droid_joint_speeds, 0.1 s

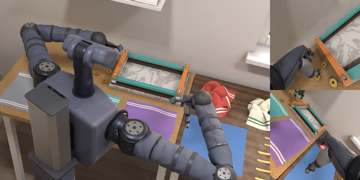R joints 92 83 -78 133 -86 63 -170, 405 -245 932, 0 0 -100, 74 67 0, 96, tips 15 -12 123, 21 106 124, 4 106 125, -13 107 122, -28 104 102. L joints 84 65 -84 125 52 -86 81, 505 277 864, 0 0 -100, -94 -34 0, 32, tips 15 -16 124, 15 -80 126, 6 -44 75, -10 -40 66, -21 -39 60. Torso joints 564. Base. Camera -675 -733 2144, 59 42 -69, 63 -77 8

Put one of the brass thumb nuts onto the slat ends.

[0.00, 0.00, 0.00, 0.00, 0.00, 0.00, 0.00, 0.00, 0.000, 0.000, 0.000, 0.000, 0.000, 0.000, 0.000, 0.000, 0.000, 0.000, 0.000, 0.000, 0.000, 0.000, 0.000, -0.08, 0.03, -0.03, 0.00, -0.07, 0.16, -0.11, 0.73, 0.005, -0.043, -0.010, 0.005, 0.046, -0.009, 0.000, 0.000, -0.014, 0.000, 0.000, -0.010, -0.009, -0.007, -0.012, 0.000, 0.000, 0.000, 0.00]
